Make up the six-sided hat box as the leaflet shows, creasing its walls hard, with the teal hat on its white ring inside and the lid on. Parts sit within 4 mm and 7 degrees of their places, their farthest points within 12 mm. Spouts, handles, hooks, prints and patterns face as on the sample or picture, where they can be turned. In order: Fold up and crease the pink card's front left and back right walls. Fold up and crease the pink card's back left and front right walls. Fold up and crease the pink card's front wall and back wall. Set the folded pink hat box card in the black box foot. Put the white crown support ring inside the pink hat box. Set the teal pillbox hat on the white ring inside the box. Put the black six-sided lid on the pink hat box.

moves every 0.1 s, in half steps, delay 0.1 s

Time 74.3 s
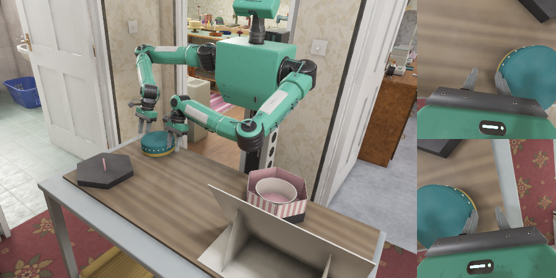C529 R422672576483597481424500565041e410596675 L463670542484597480424501565041e542624492

R541446464 L535446470
R551446449e478510436 L545448454
R560450434e473512411 L556452438
R568454422 L564452427
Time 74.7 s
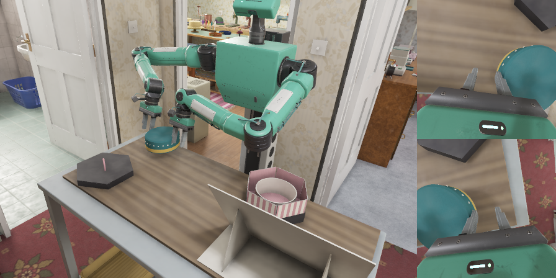C529 R429663569483597481424500565042e408597668 L470661534483597480424500565041e548620487

R572458417 L569458421
R576460417 L571460420
R577464419 L574464421
R580468419e500510365 L578468423
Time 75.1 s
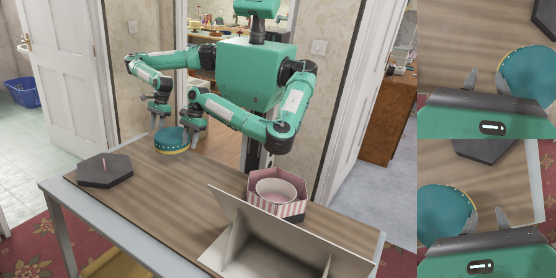C529 R443655552483597481424500565042e403601644 L483653518483597480424500565042e564616475

R583472420 L580472424
R585476421 L582476423
R585478421 L585478424
R587480423 L586480425
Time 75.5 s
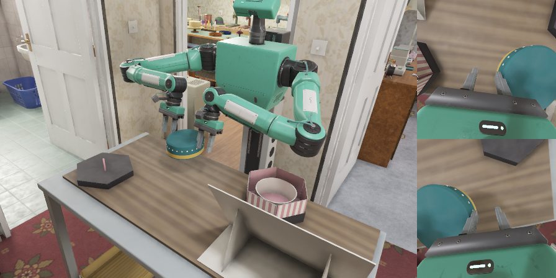C529 R462649533483597481424500565042e406604610 L502648499483597480424500565042e591611466

R588482424 L586482425
R589484426e548496385 L587482427
R588486429 L589484430
R590488432 L591486434
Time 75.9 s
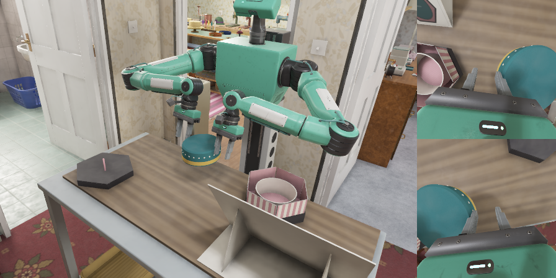C529 R479646518483597481424500565042e416604585 L519645484483596480424500565042e616607465

R592490436 L593490437
R594492439 L595490441
R596494442 L597494444
R598496446 L598494446
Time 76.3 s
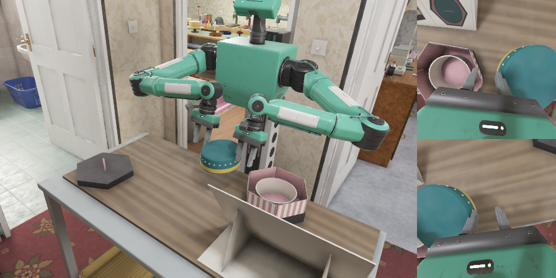C529 R499645504483597481424500565042e432604566 L539644470483596480424500565042e640603471

R597498449 L600496449e602468546
R598498450 L600498452e598466551
R600498452 L600498452
R600500452 L600498452
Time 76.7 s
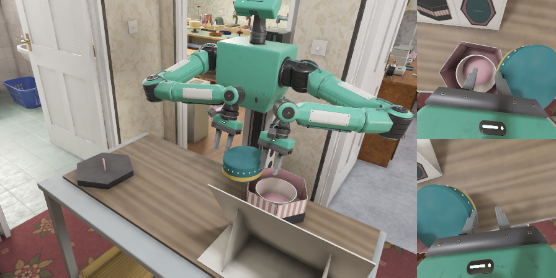C529 R517645494483597481424500565042e445603554 L557644461483596480424500565042e657598478

R593500453 L593498453502500499500
R586500458 L586500458
R574502465 L575502466
R562504475 L562502475
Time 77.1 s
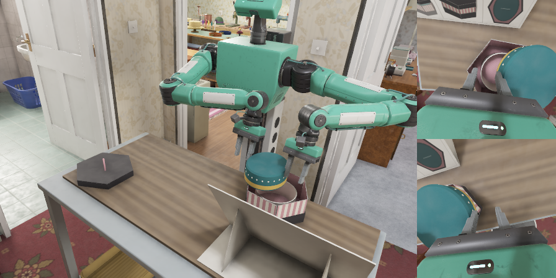C529 R538646484483597481424500565042e468602542 L578644450483597481424500565042e675591493

R542502484 L542502484
R527502491 L527500491
R511500496 L512500497
L503498501
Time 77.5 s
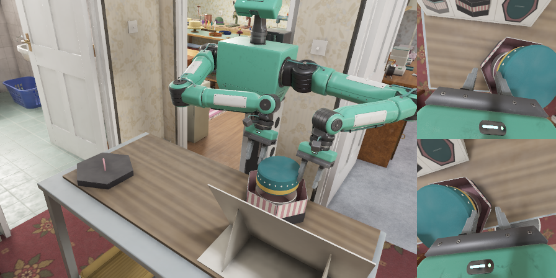C529 R545647481483597480424500565042e475602540 L585645447483597481424500565042e679589497

hold
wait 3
R498498504 L496498505
R496498505 L495496508
hold
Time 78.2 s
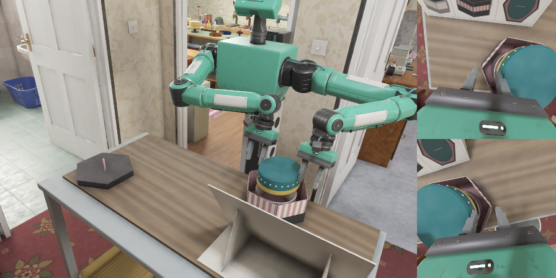C529 R545647481483597480424500565042e474602540 L585645447483597480424500565042e679589496

hold
L499498503
hold
R501502502 L498502501
R499506503 L498506501
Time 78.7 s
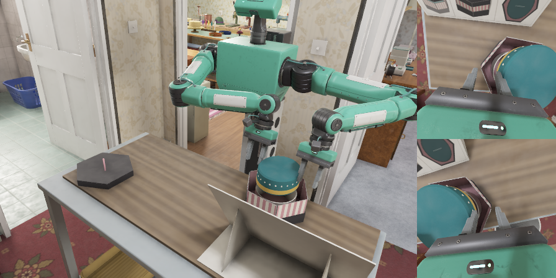C529 R544647481483597480424500565042e474602540 L585645447483597480424500565042e679589496

R498514501 L500514500
R496522500 L502522499
R497528502 L503526498
R496530505 L504528495
